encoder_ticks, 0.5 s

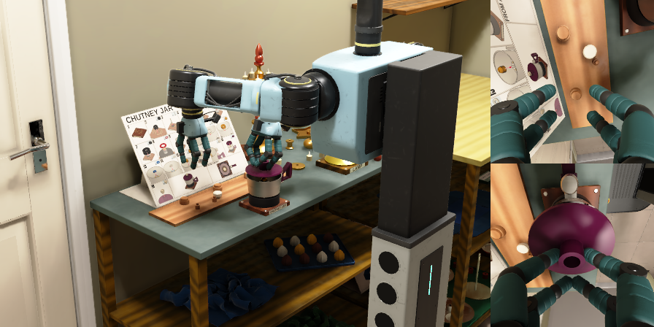R joints 58 27 -72 113 -113 85 81, 382 18 137, 1 30 -95, -100 5 0, 23, tips 18 -20 131, 19 19 131, -19 6 127, -19 -7 127. L joints 92 24 -106 75 -85 75 -143, 549 118 131, 1 0 -100, -98 21 -1, 38, tips 18 27 131, 19 -27 131, -19 -27 131, -19 27 131. Torso joints 737. Base. Camera -919 1446 887, 64 -67 -36, -73 -69 -1
2707,2354,1227,3331,761,3016,2975,23,18,-20,131,19,19,131,-19,6,127,-19,-7,127,3092,2326,842,2898,1087,2903,423,38,18,27,131,19,-27,131,-19,-27,131,-19,27,131,737,0,0,2048

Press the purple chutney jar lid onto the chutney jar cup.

2693,2356,1214,3321,744,2997,2966,8,18,-9,128,19,2,125,-19,3,125,-19,-3,125,3092,2326,842,2898,1086,2903,423,38,18,27,131,19,-27,131,-19,-27,131,-19,27,131,737,0,0,2048
